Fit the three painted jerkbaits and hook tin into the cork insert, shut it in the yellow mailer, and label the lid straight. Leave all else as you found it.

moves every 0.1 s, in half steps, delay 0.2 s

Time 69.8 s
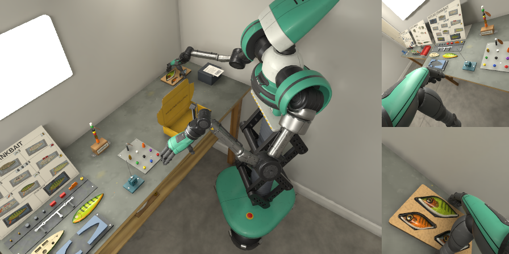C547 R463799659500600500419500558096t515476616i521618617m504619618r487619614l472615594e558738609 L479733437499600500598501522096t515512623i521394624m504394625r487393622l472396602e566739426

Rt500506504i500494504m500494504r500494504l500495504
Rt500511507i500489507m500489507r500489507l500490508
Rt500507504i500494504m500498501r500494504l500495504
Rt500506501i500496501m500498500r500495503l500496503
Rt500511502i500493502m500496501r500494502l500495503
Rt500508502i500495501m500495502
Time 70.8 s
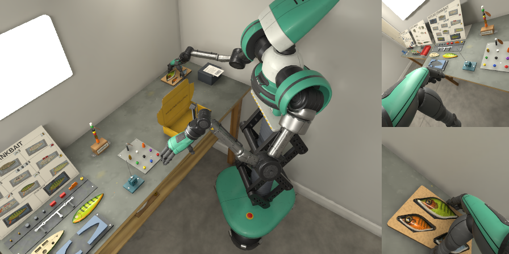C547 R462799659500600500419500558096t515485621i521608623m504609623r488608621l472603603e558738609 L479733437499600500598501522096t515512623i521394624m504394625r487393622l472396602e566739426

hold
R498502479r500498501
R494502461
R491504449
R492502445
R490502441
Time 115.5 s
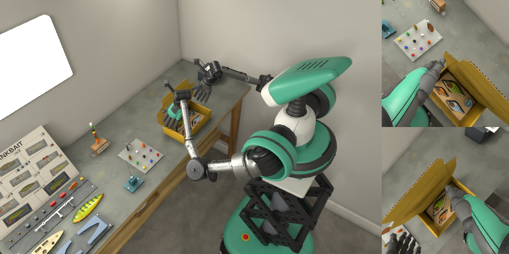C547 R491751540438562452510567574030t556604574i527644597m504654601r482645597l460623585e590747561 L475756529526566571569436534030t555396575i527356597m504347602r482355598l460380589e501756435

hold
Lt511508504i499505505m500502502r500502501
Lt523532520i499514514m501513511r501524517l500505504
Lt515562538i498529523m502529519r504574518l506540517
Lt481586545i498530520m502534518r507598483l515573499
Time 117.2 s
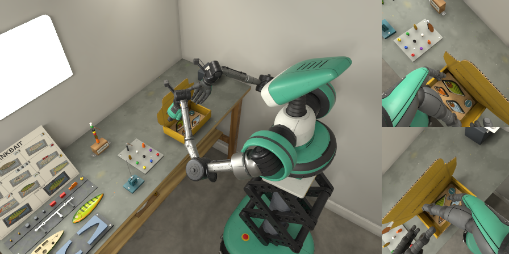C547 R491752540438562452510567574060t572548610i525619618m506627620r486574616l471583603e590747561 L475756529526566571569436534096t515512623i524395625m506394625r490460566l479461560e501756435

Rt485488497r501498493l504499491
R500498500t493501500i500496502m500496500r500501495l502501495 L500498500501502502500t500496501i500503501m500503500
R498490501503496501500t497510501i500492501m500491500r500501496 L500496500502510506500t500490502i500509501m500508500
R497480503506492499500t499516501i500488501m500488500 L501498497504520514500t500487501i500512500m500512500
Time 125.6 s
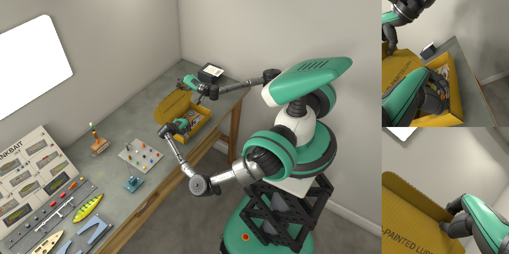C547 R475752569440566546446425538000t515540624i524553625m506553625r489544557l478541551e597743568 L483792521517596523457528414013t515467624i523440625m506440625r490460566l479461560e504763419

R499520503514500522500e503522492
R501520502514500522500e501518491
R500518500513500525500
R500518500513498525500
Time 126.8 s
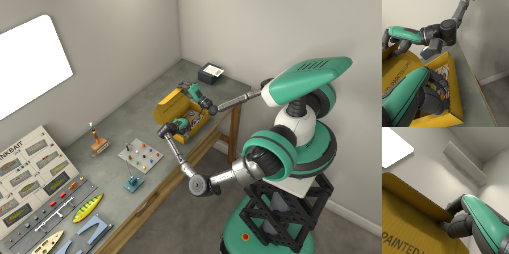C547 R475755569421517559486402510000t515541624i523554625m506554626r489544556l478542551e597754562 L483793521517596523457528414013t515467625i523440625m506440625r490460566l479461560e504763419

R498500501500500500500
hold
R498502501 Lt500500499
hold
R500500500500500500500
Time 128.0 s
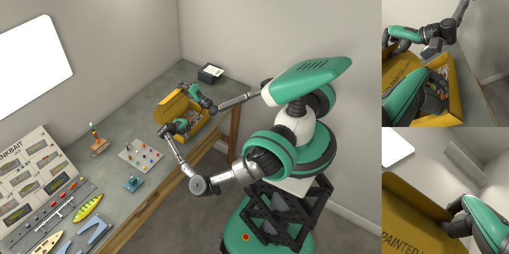C547 R475754568422518559484402510000t515541624i523554625m506553626r489544556l478542551e597754562 L483793521517596523457528414012t515466624i523440625m506440625r490460566l479461560e504763419

hold
Rt501512495i499493497m500493496 Lt500506501i500496500m500496500
Rt500503499i500498499m500498499 Lt500511500i500492500m500492500
Rt500499500i500501500m500501500r500501500 Lt500512500
Rt500499500i500502500m500502500r500501500 Lt500512500
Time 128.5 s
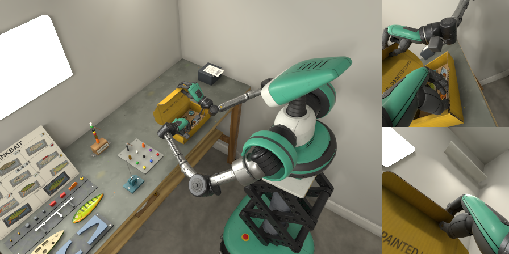C547 R475754568422519559484402509000t515541624i523554625m506553626r489544556l478542551e597754562 L483793521517596523458528414014t515467625i523439625m506439625r490460566l479461560e504763419

Rt500499500i499502500m500502500r500499500
Rt500498500i499502500m500502500r500499500 Lt501508500
Rt500493500i500506500m499507499r500499501l500499501
Rt500487500i501513499m500513499r501497505l501498505
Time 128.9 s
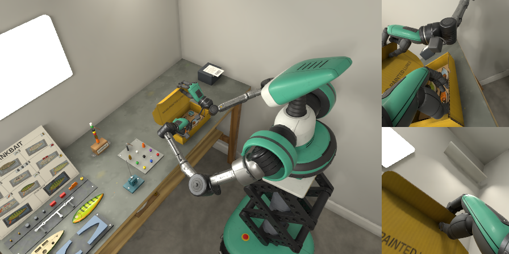C547 R475754568422518559484402509003t515538624i523557625m506556626r489544557l478542551e597754562 L483792522517596523457528414029t514476624i523432625m506432625r490460566l479461560e504763420

Rt500489500i501514499m500511499l500499503
Rt500492500i501512499r501495507l501498506 Lt502503501
Rt499493501r500498504
Rr500500502 Lt502501501
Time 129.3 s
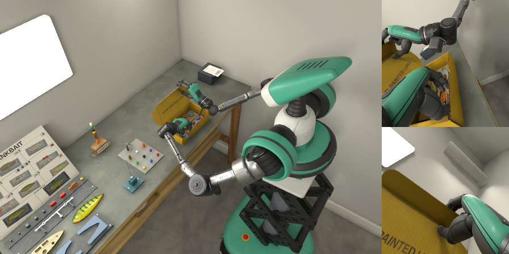C547 R475754568422518559484402510023t515530624i523569625m506567625r490542561l478540554e597754562 L483792522517596523457528414032t514478624i523432625m506432625r490460566l479461560e504763420

Rt500500501i500503500r500501501l500500502 Lt502500500
Rt500508499i500498501m500497500r500501500 Lt502499500
Rt501515497i499494500m500494499r500501498l500501498
R501504502497500499500t502519494i499490499m500492497r500500497l501501497 Lt502499500
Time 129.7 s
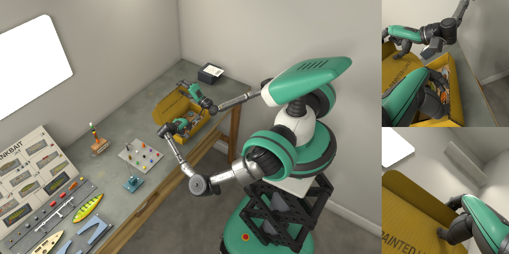C547 R475754568422518559484402510031t515526624i524576624m506569625r490540565l478539559e597754562 L483792521517596523457528414031t515478625i523432625m506432625r490460566l479461560e504763420

R503508501495498498500t501511496i499492499m500496498 L500496500
R504506498495498498500t500502500m500498500r500500497l501501498 L498482501
R505500496496500495500t499494503i500499501m500501501l500500498 L497464503t501499500
R507498495495500493500t499492503i500500501r500500497l500500498 L493452505
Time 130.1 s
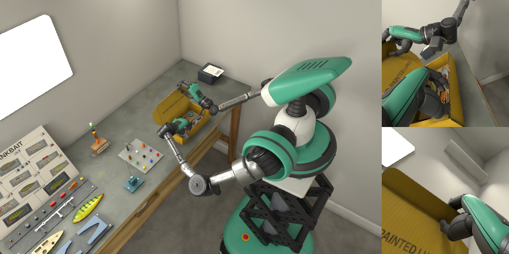C547 R475755569421520558484402511008t517543620i523570624m506563623r490540563l479540556e598754562 L483792521517596523457528414030t515476624i523432625m506432625r490460566l479461560e504763419

R511496491495500493500r500500497l500500498 L494450507t499499500
R525488483494500492500t499495502m500500501r499501499 L496456506
R537478474493500490500l500500501 L495464504
R543472469491500489500t500492502i501499500m500502501r500500505l500499504 L498480501
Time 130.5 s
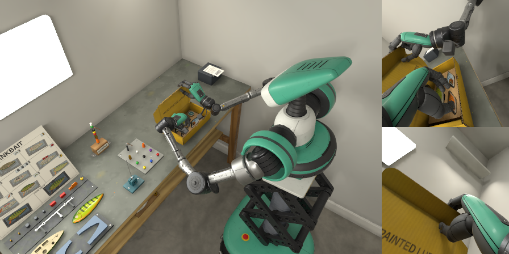C547 R478755567422526558479403516016t516537622i523570625m506564624r491540559l479540553e600754563 L482783522517596523457528414029t516475624i523432625m506432625r490460566l479461560e502760421

R545472468490500487500t500491501i501498500m500504500e528486519
R541474469490500487500
R533480475493500490500i500499500r500500502l500500502 L500500500
R518490486t500498500m500501500r500500502
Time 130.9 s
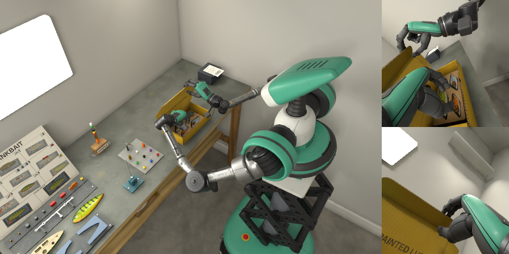C547 R487749560425537555470407522025t515528625i524569625m506567625r490540563l478539557e606753567 L482779522517596523457528414029t516475624i523432625m506432625r490460566l479461560e501759421

R505498496499500498500l500500502
Rr500500502
hold
R500498500
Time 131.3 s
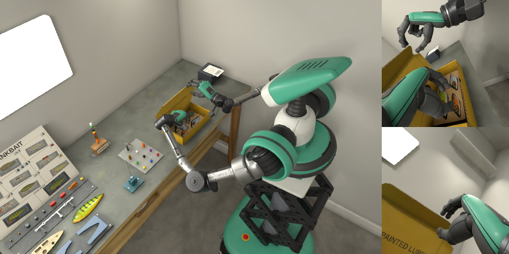C547 R490748557427541554467409524028t515526625i524568625m506569625r490540565l478539559e608752568 L482779522517596523458528414029t516475624i523432625m506432625r490460566l479461560e501759421

hold
R500496500
hold
hold
R519492514497502499500t500499500i500501500 L498490496501494493500i500499500m500499500
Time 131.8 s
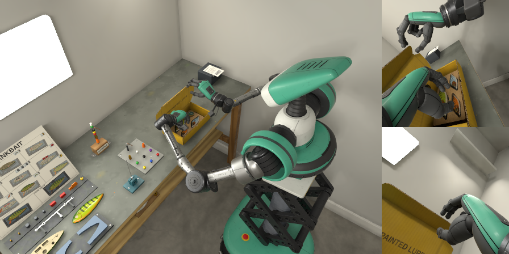C547 R490748558427541554467409524028t515525625i524568625m506569625r490540566l478539559e608752568 L482779522517596523457528414029t516475624i523432625m506432625r490460566l479461560e501759421

R534482529491508495500m500501500 L495480493502486488500
R526460552474516489500e512474517 L488478488502476480500
R507440567459522485500e484464513 L481482480503470472500
R486428569448526485500e456462504 L475488476504464468500
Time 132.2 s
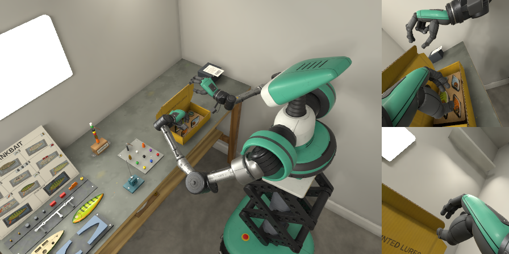C547 R494746561429543555466410527029t515525625i524569625m506569625r490540566l478539559e611751570 L481777522520595524463530412029t516475624i523431626m506431625r490460566l479461560e501759420

R474430566443526488500e439462494 L472490475505462465500
R468434563442526492500e429460487 L469490474507460465500
R466438564442526496500e427458481 L467490475507460465500
R468446563440526502500e432458477 L466490477507460465500
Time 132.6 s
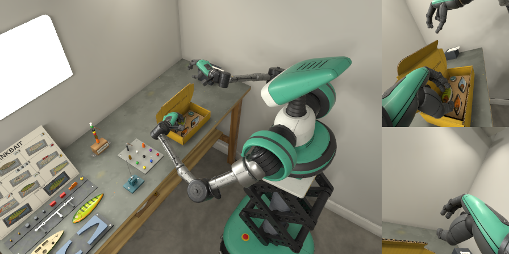C547 R492731577444571543467434567030t515525625i524569625m506570625r490540566l478539559e604743571 L476773517536586536499539408030t516475624i523431626m506431626r490460566l479461560e503761413

R471454565440524508500 L465490478508460464500
R481470562442522516500 L463490479509460466500
R491488560444518522500 L462488482509462466500
R508514555449508533500 L461486486510462463500
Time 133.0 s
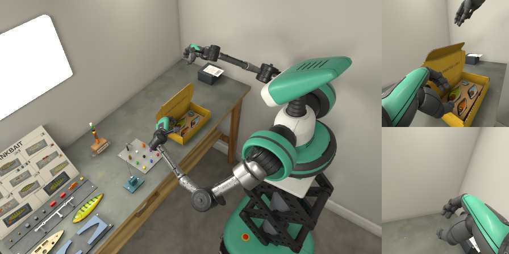C547 R486722588448583521481465592030t515525625i524569625m506570625r490540566l478539559e590734567 L470771513544575550532539414030t516475624i523431626m506431626r490460566l479461560e506764404

R527540549453498542500 L460486487510462463500
R546568537462486549500e600594520 L459484489513464464500e507500480
R559588521474474550500 L458482494513464464500
R564602501482462549500 L456482499512464462500
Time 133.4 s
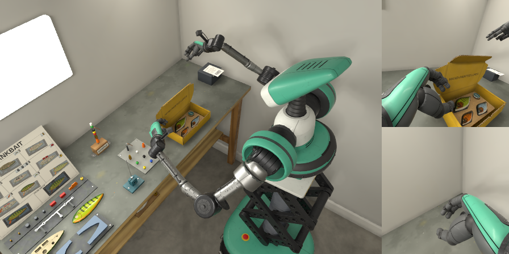C547 R487724598431572492490501599030t515525625i524569625m506570625r490540566l478539559e593739567 L461768510545558568565531430030t516475624i523431626m506431626r490460566l479461560e509766399

R560608488489456546500 L456480504512466462500
R548608475495454539500 L461484510513468464500
R532602469497458534500 L468486516513472469500
R508576468499470522500 L480492524510480476500
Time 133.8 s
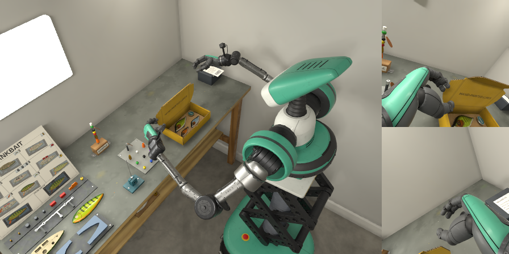C547 R500746597417538460459506591030t515525625i524569625m506570625r490540566l478539559e620760566 L450762511538536585588513455030t516475624i523431626m506431626r490460566l479461560e509765397

R487548471499482513500 L491498525504486485500
R484524478 L496500517501492493500
R493510490 L500500504501498497500
hold
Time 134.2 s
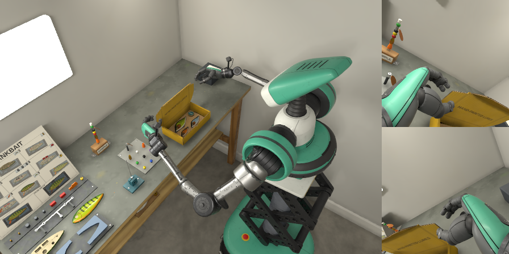C547 R502759591421526445443500582030t515525625i524569625m506570625r490540566l478539559e627767561 L446761515531526591594501467030t516475624i523431626m506431626r490460566l479461560e508765399

L502500499
hold
hold
R500500500
R500502500
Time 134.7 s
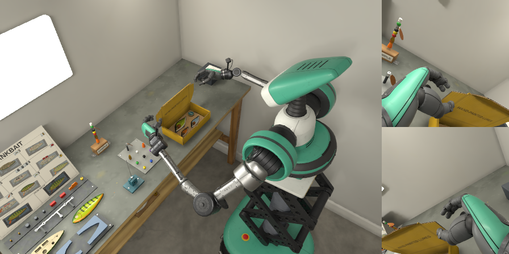C547 R501760590421526444442500581030t515525625i524569625m506570625r490540566l478539559e627768560 L446761516531525592595500468030t516475624i523431626m506431626r490460566l479461560e508765400

hold
hold
hold
R492500491 L500500511500502500500
R483500481500502500500 L502502521
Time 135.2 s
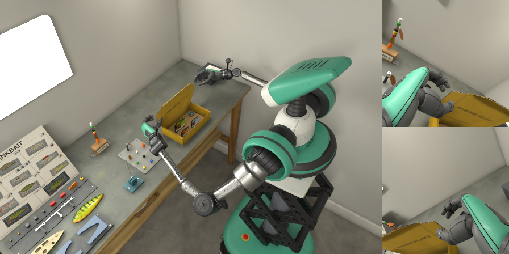C547 R501761590421526444442500581030t515525625i524569625m506570625r490540566l478539559e627768560 L446761516531526592595500468030t516475624i523431626m506431626r490460566l479461560e508765400

R479500476 L504504524500502500500
R477502477500502500500 L505504522500502500500
R476504480 L507504521
R477506482 L509504520
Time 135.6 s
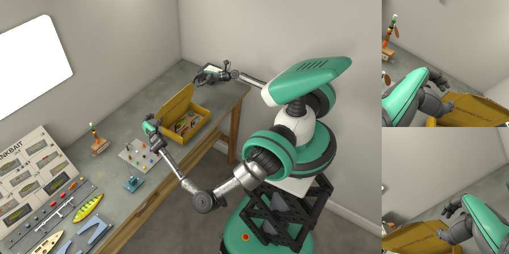C547 R497761586421526445443500582030t515525625i524569625m506570625r490540566l478539559e625769559 L447761520532526591594500467030t516475624i523431626m506431626r490460566l479461560e508765403

R478506483 L507504521
R479506485 L507506521
R487504490 L505504513
hold
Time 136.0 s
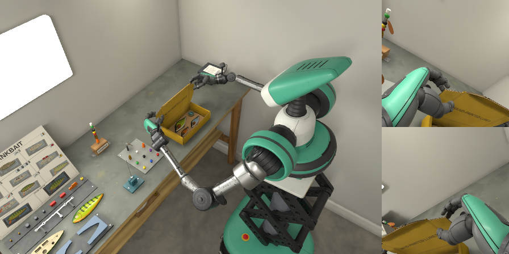C547 R492762583421526445443500582030t515525625i524569625m506570625r490540566l478539559e621770558 L448762525533525591594500466030t516475624i523431626m506431626r490460566l479461560e507766406

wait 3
R500500500
Rt500506500i500495500m500495500 Lt499495500i500505500m500505500
hold
Rt500506500i500495500m500495500 Lt500495500i500506500m500505500
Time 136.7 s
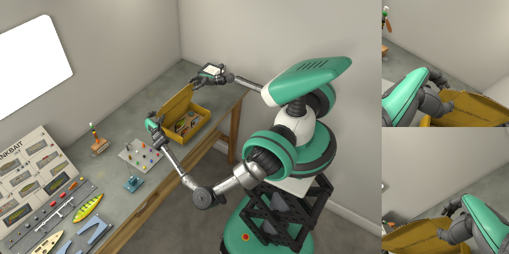C547 R491763582421526445443500582030t515525625i524569625m506570625r490540566l478539559e620770557 L449763526533526591594500466030t516475624i523431626m506431626r490460566l479461560e507766407

Rt500505500i500495500m500495500 Lt500496500i500506500m500506500
Rt500505500i500495500m500495500 Lt500496500i500506500m500505500
Rt500505500i500495500m500495500 Lt500496500i500506500m500506500
Rt500505500i500495500m500495500 Lt500496500i500506500m500506500
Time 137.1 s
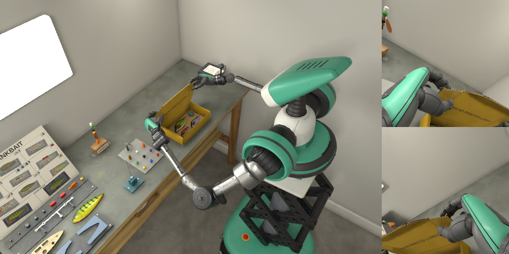C547 R491763582421526445443500582017t515531625i524563625m506564625r490540566l478539559e620770557 L449763526533526591594500466018t515470624i523437626m506437626r490460566l479461560e507766407

Rt500505500i500495500m500495500 Lt500496500i500506500m500506500
Rt500505500i500494500m500495500 Lt500495500i500506500m500506500
Rt500505500i500494500m500495500 Lt500495500i500505500m500505500
Rt500500499i500495500m500495500 Lt500495500m500501499
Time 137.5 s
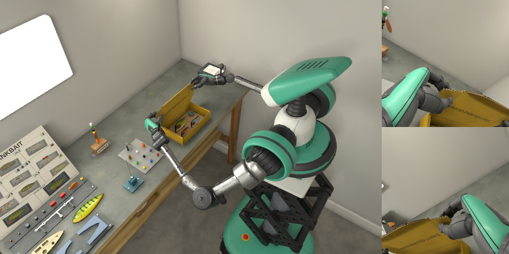C547 R491763582421526445443500582005t515537625i524557626m506557625r490540566l478539559e620770557 L449763526533526591594500466006t515465624i524444626m506444626r490460566l479461560e507766407

Rt501508497i499497498m500497498r500500499 Lt500494498i499504498m500504497
Rt502520492i497492496m499492495r500500497l501500498 Lt502483493i497510496m499509495r500500498l500500498
Rt504531486i497488494m499488492 Lt503473486i496514493m499514492r500500497
Rt504532485i497487494m499487492r500500497l501500497 Lt504471485i496515492m498516491l501500497
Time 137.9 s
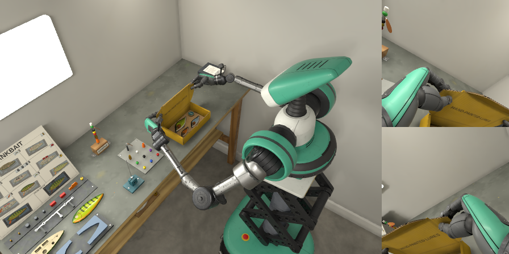C547 R491763582421526445443500582001t515538625i524552626m506554626r490540566l478539559e620770557 L449763526533526591594500466000t515462625i524448626m506446626r490460566l479461560e507766407

Rt504530485m499486492r500500497 Lt504471486i496516493r500500497
Rl501500498 Lm496515492r500500497l501499497
Rr500500497l500500498
Ri496486493l500500498 Li493513494r500500497l500500498
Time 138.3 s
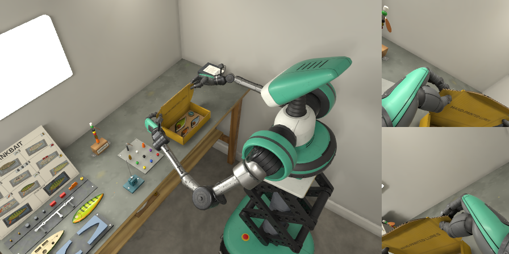C547 R491763582421526445443500582000t515541624i525552625m505554625r490540563l479539557e620770557 L449763526533526591594500466000t515460624i523449625m509448625r490460563l479461557e507766407

Rr499500497l500500498 Lr500500497l500500498
R501502502499502498500
R502502499499508498500m504486492r500501497l500501498 L501500497498492501500i493513493m500514492r500499497l500499498
R506502498500514500500 L505500496500484500500
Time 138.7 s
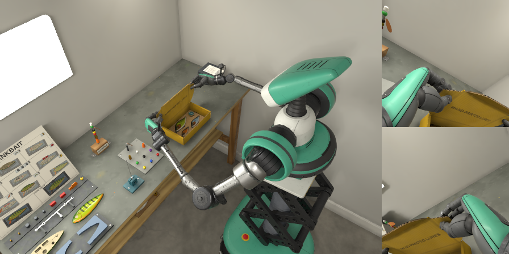C547 R491763582421526445443500582000t514541624i525552625m501554625r490540560l479540554e620770557 L449763526533526591594500466000t515461624i527450625m505448625r490460560l479460554e507766407

R505500496500518500500 L507500497500482500500e512510488
R505500496500520500500t504530485m504485491r499501499l500501499 L507498497500482500500i493514493r499499499l500499499
R503500497500520500500 L506498498500482500500
R503500497500520500500 L506498498500480500500
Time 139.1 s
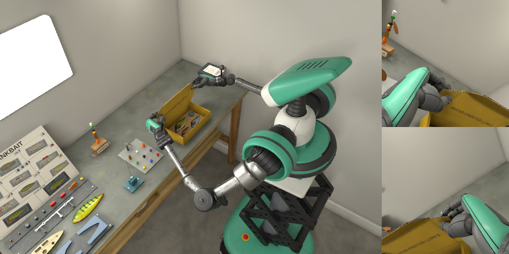C547 R491763581416526452450500587000t515541624i525552625m501554625r491541557l479540552e621773555 L449763525524526593597500475000t515461624i526450625m506448625r491459557l479459552e509768405

R503500497500520500500i494486493r500502499l500501499 L506498499500480500500i492514493r500498499l500500499
R505500496500520500500 L506500499501482502500
R505500496500520500500 L506500498501482502500
R504502498500520500500e486522456 L507502497500480500500
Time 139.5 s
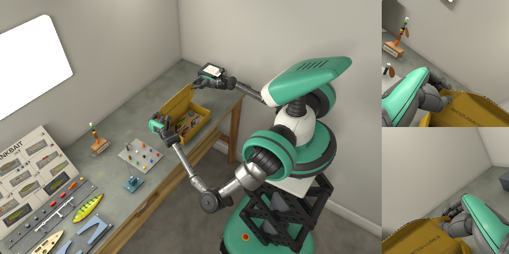C547 R491763581411526463461500592000t514541624i525552625m502554625r490542556l478541551e619779546 L450763525513526596599500487000t515461624i527451625m506448625r490458556l478458552e516775409

R504502498500520500500t505529486i503486494m503484490 L507502497500480500500t506471486
R505504496499520498500e488516462 L508502499500480500500
R507502495499520498500e492512471 L508502499500480500500
R506500493500520500500e494508476 L508502499500480500500
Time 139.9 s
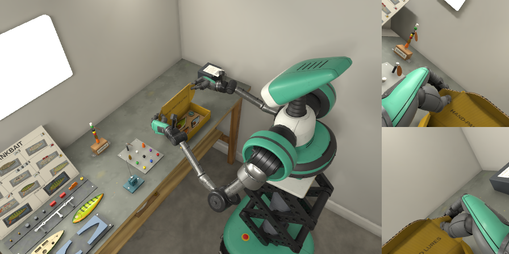C547 R492763580407526476475499597000t513541624i517553625m502555625r490543556l478542551e615784536 L451763525499526597600500500000t514461624i521449625m506448626r490457556l478458551e525782415

R506498493500520500500t502529486m501484491e494508476 L508502499500480500500e532514523
R506498493500520500500e493506479 L507502497500480500500e521508513
R504500494500520500500e493504483 L507502497500480500500e518506512
R504500494500520500500m503482489e495502487 L508502499500480500500e516506513
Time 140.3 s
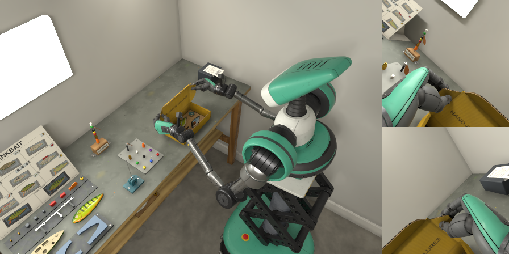C547 R493763579404526489488500599000t515541624i524552625m504555625r490543556l478542551e614786531 L452763524486526596599500515000t514461624i521449625m506447626r490457556l478458551e533786421

R503502492500520500500e493502488 L508502499500482500500e513504510
R502502490500520500500e492502491 L511502500500482500500e508504509
R502500490499520498500m501483490e490500496 L511502500499480498500e507502510
R500500489499518498500e488498498 L512502502499480498500e503500512
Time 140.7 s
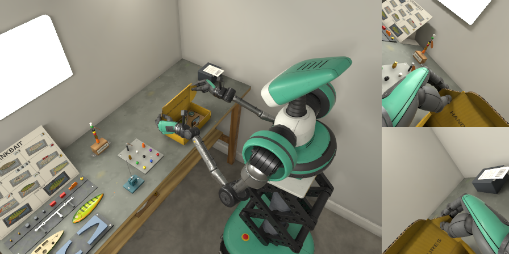C547 R494763578403526504504500600000t514541624i524552625m504555626r490543556l478542551e613787528 L453763524471526592595501530000t514461624i521449625m506447626r490457556l478458551e536787423

R500500485500518500500e487498495 L515502504500482500500t505471486i498515493m499516490e506500515
R500502480500518500500i496486493m501482489e486500487 L520504507500482500500e512502519
R499504472500518500500e482500484 L525504509500482500500e516502522
R495504467500516500500e480498483 L532502515500484500500e514500522
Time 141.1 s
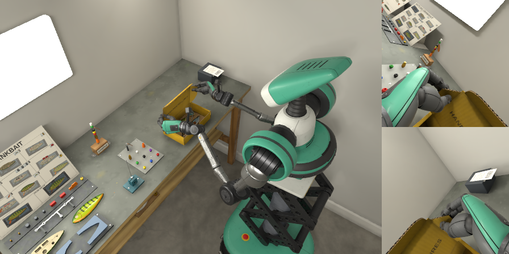C547 R494763576405526518518500598000t514541624i524552625m503556626r490543556l478542551e611787527 L455763523458526587590500543000t515460624i523449625m506447626r490457556l478458551e537787426

R488502466500514500500t502526487i498484493m498483490e475496487 L532502523500488500500e508498523
R482500468499510498500e475494491 L526500530500492500500e501496523
R484500477i497482492m497486492e481496497 L517500525
R485498480500496500500t502528485i494484493 L515500520
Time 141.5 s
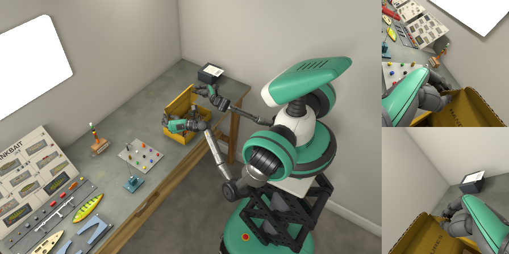C547 R495764572408526531532500595000t515543624i523555625m508555625r490543556l478542551e608786524 L459764524446526580583500555000t516460624i528449625m505448625r490457556l478458551e540787429

R486498482
hold
hold
R497502477e507500506 L520504511e493500490
